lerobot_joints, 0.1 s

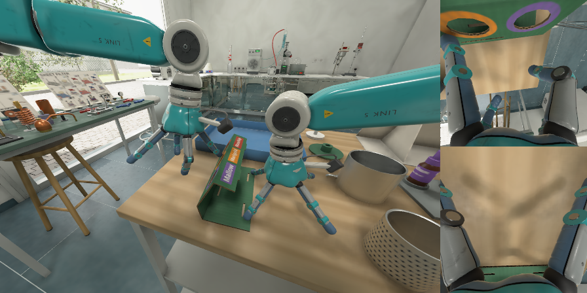R joints 71 20 -86 79 -106 82 123, 432 -71 -1, -2 -15 -99, -67 74 -10, 126, tips 0 -105 99, 104 0 100, 0 104 100, -105 0 99. L joints 72 41 -76 101 -96 93 -69, 406 169 95, -12 15 -98, -79 -61 0, 66, tips 0 40 120, 95 0 110, 0 -40 120, -95 0 110. Torso joints 519. Base. Head 13 30. Camera 162 20 288, 84 20 -50, 23 -97 0
{"right_j1.pos": 71.4, "right_j2.pos": 20.1, "right_j3.pos": -85.5, "right_j4.pos": 79.1, "right_j5.pos": -106.2, "right_j6.pos": 81.7, "right_j7.pos": 123.4, "right_grip.pos": 100, "right_thumb_x.pos": 0.0, "right_thumb_y.pos": -105.0, "right_thumb_z.pos": 98.9, "right_index_x.pos": 103.9, "right_index_y.pos": 0.0, "right_index_z.pos": 100.4, "right_middle_x.pos": 0.0, "right_middle_y.pos": 104.1, "right_middle_z.pos": 100.2, "right_ring_x.pos": -105.2, "right_ring_y.pos": 0.0, "right_ring_z.pos": 98.6, "left_j1.pos": 72.0, "left_j2.pos": 41.5, "left_j3.pos": -76.1, "left_j4.pos": 100.8, "left_j5.pos": -96.4, "left_j6.pos": 92.7, "left_j7.pos": -69.3, "left_grip.pos": 53, "left_thumb_x.pos": 0.0, "left_thumb_y.pos": 39.6, "left_thumb_z.pos": 119.9, "left_index_x.pos": 95.2, "left_index_y.pos": 0.0, "left_index_z.pos": 109.5, "left_middle_x.pos": 0.0, "left_middle_y.pos": -40.3, "left_middle_z.pos": 120.1, "left_ring_x.pos": -95.2, "left_ring_y.pos": 0.0, "left_ring_z.pos": 109.5, "t1.pos": 519.4, "forward.pos": 0.0, "left.pos": 0.0, "turn_left.pos": 0.0, "pan.pos": 13.2, "tilt.pos": 30.1}

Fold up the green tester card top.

{"right_j1.pos": 71.6, "right_j2.pos": 17.6, "right_j3.pos": -87.2, "right_j4.pos": 75.9, "right_j5.pos": -106.8, "right_j6.pos": 83.2, "right_j7.pos": 123.5, "right_grip.pos": 100, "right_thumb_x.pos": 0.0, "right_thumb_y.pos": -105.0, "right_thumb_z.pos": 98.7, "right_index_x.pos": 105.1, "right_index_y.pos": 0.0, "right_index_z.pos": 99.2, "right_middle_x.pos": 0.0, "right_middle_y.pos": 106.0, "right_middle_z.pos": 98.1, "right_ring_x.pos": -106.9, "right_ring_y.pos": 0.0, "right_ring_z.pos": 96.3, "left_j1.pos": 72.0, "left_j2.pos": 39.4, "left_j3.pos": -76.6, "left_j4.pos": 99.1, "left_j5.pos": -96.9, "left_j6.pos": 92.5, "left_j7.pos": -69.2, "left_grip.pos": 53, "left_thumb_x.pos": 0.0, "left_thumb_y.pos": 39.0, "left_thumb_z.pos": 119.5, "left_index_x.pos": 98.4, "left_index_y.pos": 0.0, "left_index_z.pos": 106.2, "left_middle_x.pos": 0.0, "left_middle_y.pos": -40.4, "left_middle_z.pos": 120.4, "left_ring_x.pos": -97.1, "left_ring_y.pos": 0.0, "left_ring_z.pos": 107.4, "t1.pos": 518.9, "forward.pos": 0.1, "left.pos": 0.0, "turn_left.pos": 0.0, "pan.pos": 13.2, "tilt.pos": 30.1}
